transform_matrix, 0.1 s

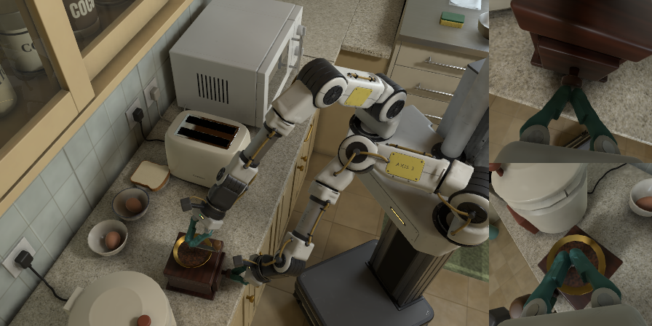R 645 -98 181, 69 20 -69, 28 -96 1, 0. L 555 -26 43, 57 -44 -70, -62 -79 0, 0. Camera 752 471 1144, -27 -59 -76, -91 41 0
right matrix: 0.665 0.283 0.692 0.645 0.201 -0.959 0.199 -0.098 0.720 0.007 -0.694 0.181; gripper: 0.000
left matrix: 0.549 -0.615 0.566 0.555 -0.430 -0.788 -0.440 -0.026 0.717 -0.002 -0.697 0.043; gripper: 0.000

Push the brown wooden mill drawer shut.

right matrix: 0.677 0.282 0.680 0.645 0.201 -0.959 0.198 -0.097 0.708 0.003 -0.706 0.170
left matrix: 0.548 -0.616 0.566 0.556 -0.429 -0.788 -0.442 -0.027 0.718 -0.001 -0.696 0.043
